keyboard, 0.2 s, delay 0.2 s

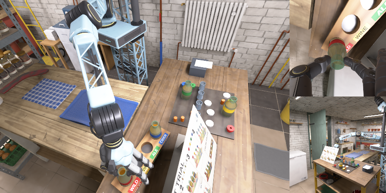R -140 648 196, 0 97 -24, 100 -2 -6, 29, tips 0 -28 175, 30 108 170, 0 24 177, -30 94 176. Base. Camera 776, -6 74 67, 100 8 0

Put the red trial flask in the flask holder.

> s1 z5 thumb 0 -4 0 index 0 1 -1 middle 0 4 0 ring 0 4 -1
